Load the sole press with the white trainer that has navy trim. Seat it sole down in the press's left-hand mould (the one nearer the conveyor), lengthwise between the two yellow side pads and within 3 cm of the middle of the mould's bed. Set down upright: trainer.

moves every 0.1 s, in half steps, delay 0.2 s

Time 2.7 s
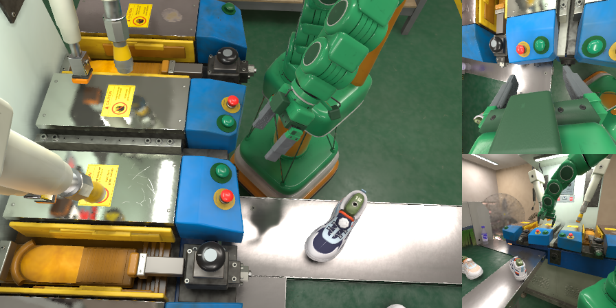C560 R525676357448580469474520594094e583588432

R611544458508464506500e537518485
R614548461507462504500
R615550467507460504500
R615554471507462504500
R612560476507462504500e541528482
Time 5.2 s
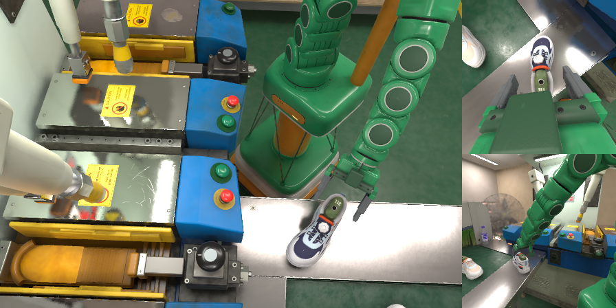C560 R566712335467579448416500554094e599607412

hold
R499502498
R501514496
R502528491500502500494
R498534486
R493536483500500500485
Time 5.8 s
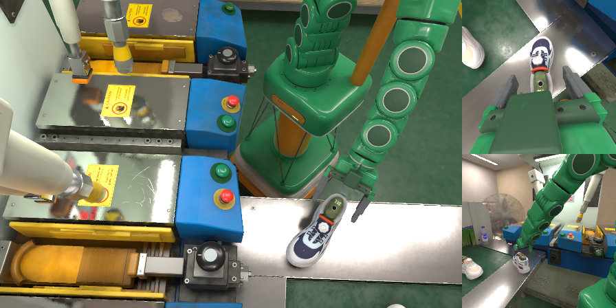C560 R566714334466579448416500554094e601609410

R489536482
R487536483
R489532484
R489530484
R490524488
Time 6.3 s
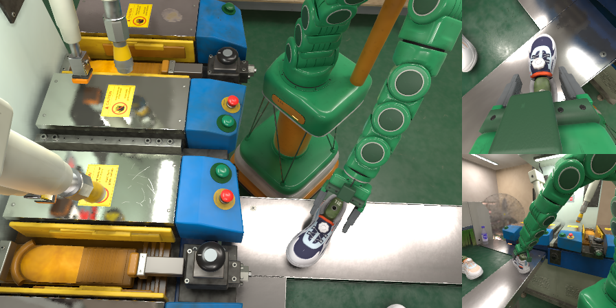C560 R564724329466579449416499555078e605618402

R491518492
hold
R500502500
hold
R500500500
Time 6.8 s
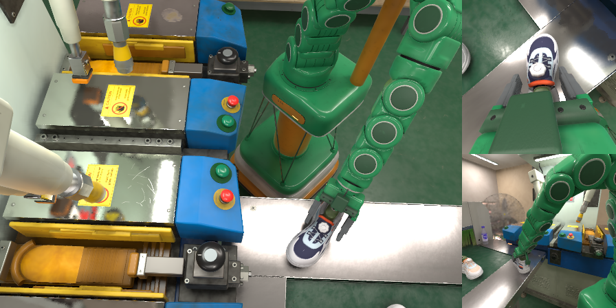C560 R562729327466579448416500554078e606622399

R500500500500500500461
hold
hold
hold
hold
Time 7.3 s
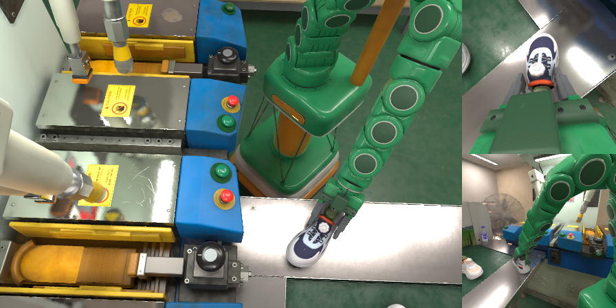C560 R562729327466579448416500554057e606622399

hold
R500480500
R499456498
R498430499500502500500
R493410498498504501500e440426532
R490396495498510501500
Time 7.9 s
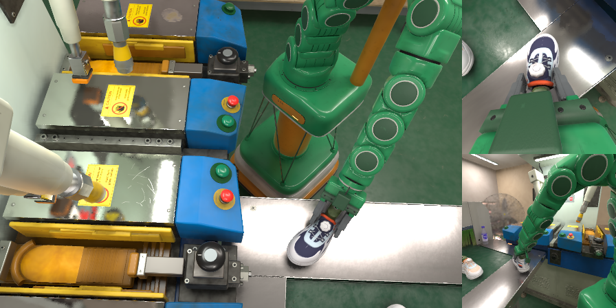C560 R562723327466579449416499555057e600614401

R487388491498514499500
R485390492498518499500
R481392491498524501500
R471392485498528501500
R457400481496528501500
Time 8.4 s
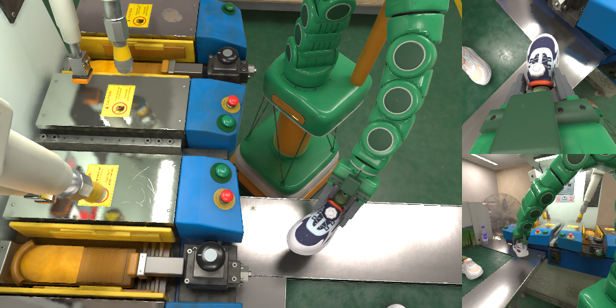C560 R558695325460579454424500565057e584596409

R437418474497528503500e466478483
R420436469499528502500e460490468
R407460466498528501500e460502455
R402478462497528503500e462512446
R399490460497526503500e460520441
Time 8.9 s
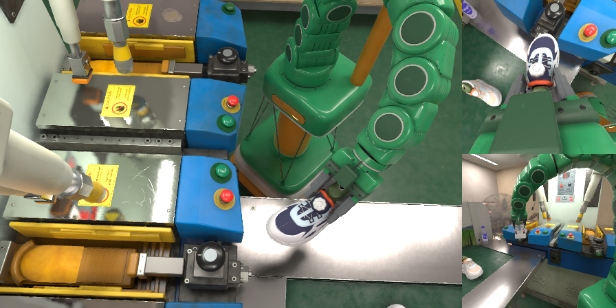C560 R541674319449579466444500583057e573591402

R400494462499526502500e457524437
R398496463499528502500
R399496460496528501500
R398498463499526502500
R398496465499526502500
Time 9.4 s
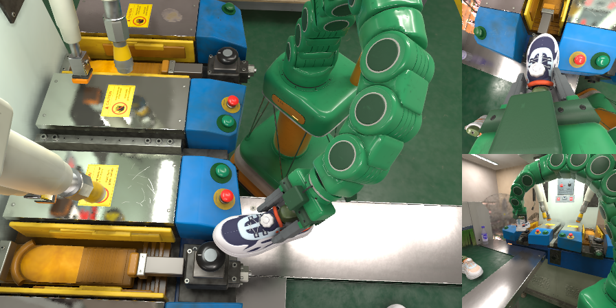C560 R513673309442579481469500595057e560598384

R398498465499526502500
R397498467497522503500
R396502471497518503500
R394502480499514502500
R393506489
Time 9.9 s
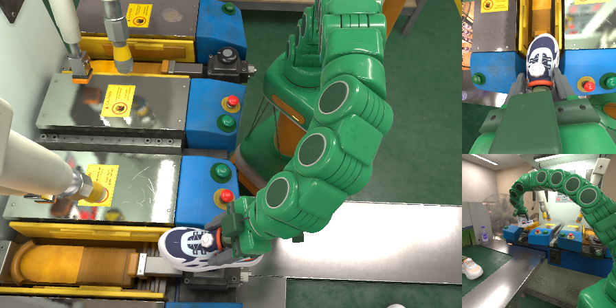C560 R482674300439579496494500600057e547611366

R395514497499502502500
R396522501
R401534501
R404546500
R406540500e446562480
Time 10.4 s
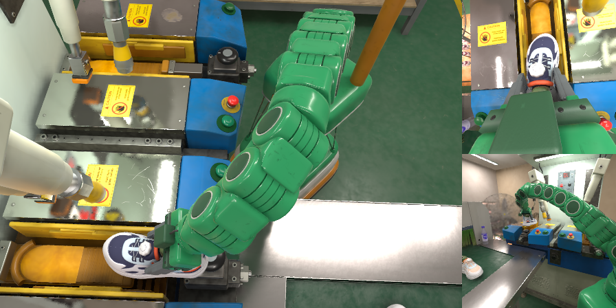C560 R456679299439579499498500600057e529623359

R404528500e446564478
R405520502
R417508501
R433502498
R441500498
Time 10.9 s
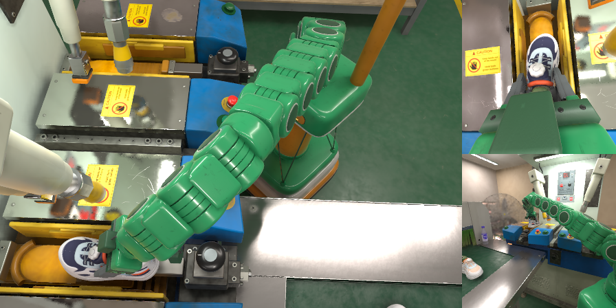C560 R430688300439579499498500600057e513641353

R444510501
R450532500501498502500
R463540500
R483542499
R498532499
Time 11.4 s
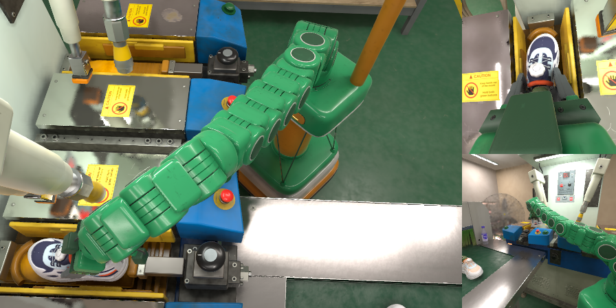C560 R415693300438579498497500600057e501656350

R502518501
R504510499
R504506499
R502504499
hold
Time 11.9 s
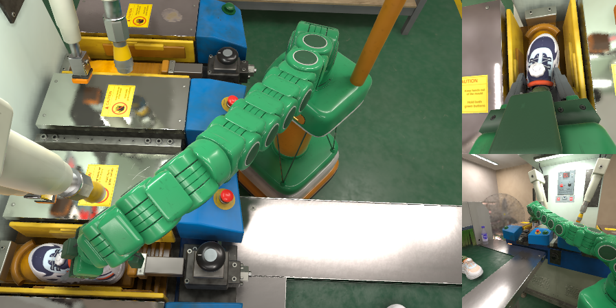C560 R414700300438579498497500600057e502658350

hold
R500498500500500500500
hold
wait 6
R500500500500500500517
hold
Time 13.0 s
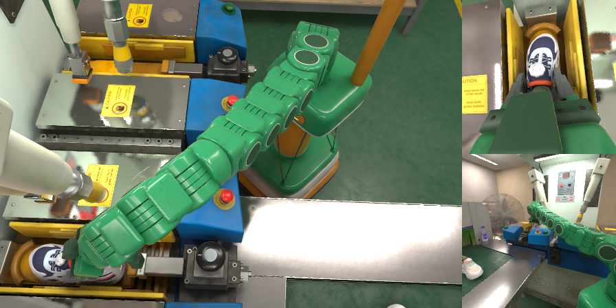C560 R414700300438578498497501600057e502658350

hold
hold
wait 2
R519482501
R537462500
R560442499
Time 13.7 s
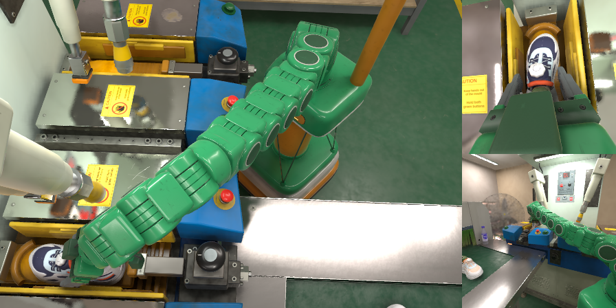C560 R414700300438578498497500600074e504656350

R579432498
R588430496502500499500
R589426497502500499520
R589430497
R581430500
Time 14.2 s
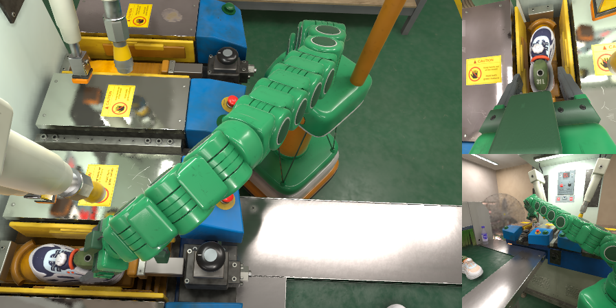C560 R433684300438578498497500600076e520636354

R564446498
R546460499
R523478500
R506494500
hold
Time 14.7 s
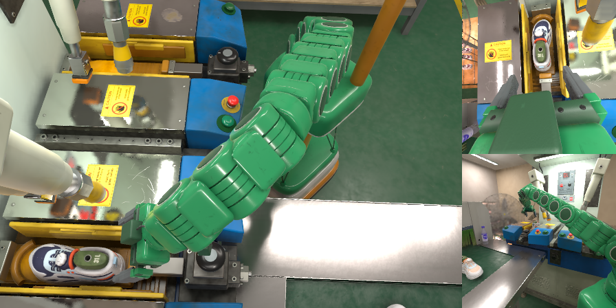C560 R450669299438578498496500600094e531625356

hold
hold
hold
hold
hold
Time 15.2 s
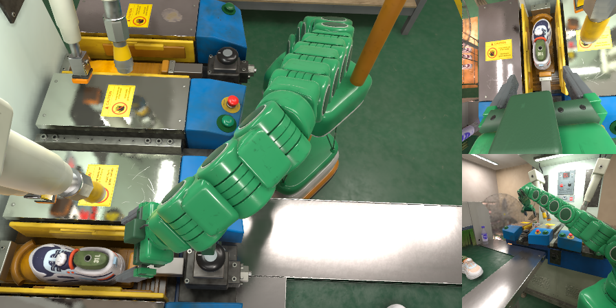C560 R450669299438578498497500600094e531626356

hold
hold
hold
hold
hold
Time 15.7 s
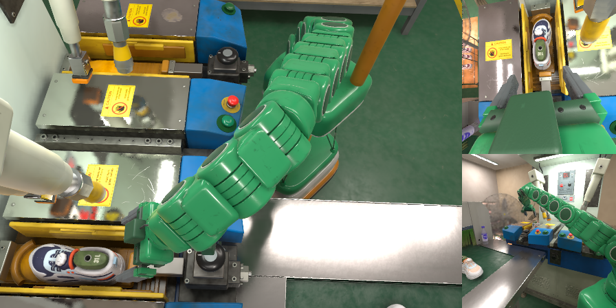C560 R450669299438578498497500600094e531626356

done
